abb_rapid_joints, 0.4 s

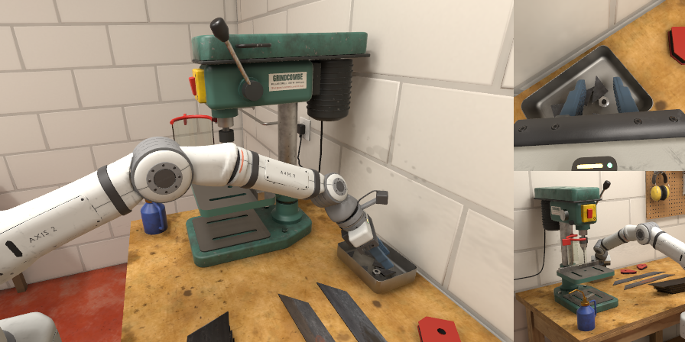R joints 86 64 50 -37 36 -122, 41 -854 53, -32 -56 -76, -87 50 -1, 38. Torso joints 533. Camera -436 -381 533, 88 -29 -38, -32 -95 -3
MoveAbsJ [86.0,64.4,49.8,-36.8,36.3,-121.6], vmax, fine, tool0;
g_MoveTo 38.1;
Set_torso [532.7];

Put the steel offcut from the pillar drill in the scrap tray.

MoveAbsJ [85.2,52.2,63.2,-38.1,35.9,-119.6], vmax, fine, tool0;
